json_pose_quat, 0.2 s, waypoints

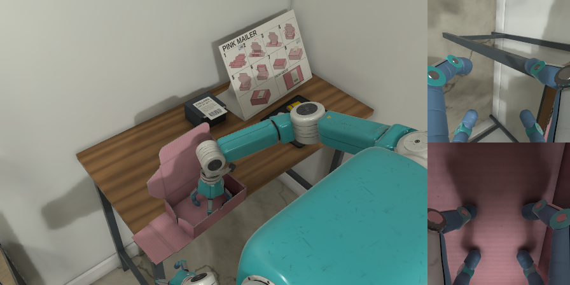R 463 -21 814, 0 0 -100, -74 68 0, 66, tips 0 -39 123, 40 0 122, 0 40 122, -39 0 122. L 344 211 768, 64 2 -77, 52 72 45, 76, tips 0 45 123, 45 0 123, 0 -45 123, -45 0 123. Base. Camera -144 467 1841, 55 -46 -70, -64 -77 -1
{"right": {"position": [0.463, -0.021, 0.814], "rotation": [0.002, -0.403, 0.915, 0.001], "gripper": 0.066, "thumb": [0.000, -0.039, 0.123], "index": [0.040, 0.000, 0.122], "middle": [0.000, 0.040, 0.122], "ring": [-0.039, 0.000, 0.122]}, "left": {"position": [0.344, 0.211, 0.768], "rotation": [0.312, 0.346, 0.875, 0.133], "gripper": 0.076, "thumb": [0.000, 0.045, 0.123], "index": [0.045, 0.000, 0.123], "middle": [0.000, -0.045, 0.123], "ring": [-0.045, 0.000, 0.123]}, "base": [0.000, 0.000, 0.000]}

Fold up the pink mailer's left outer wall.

{"right": {"position": [0.462, -0.022, 0.798], "rotation": [0.000, -0.403, 0.915, 0.003], "thumb": [0.000, -0.040, 0.124], "index": [0.039, 0.000, 0.124], "middle": [0.000, 0.040, 0.124], "ring": [-0.040, 0.000, 0.124]}, "left": {"position": [0.372, 0.212, 0.743], "rotation": [0.311, 0.346, 0.875, 0.132]}}
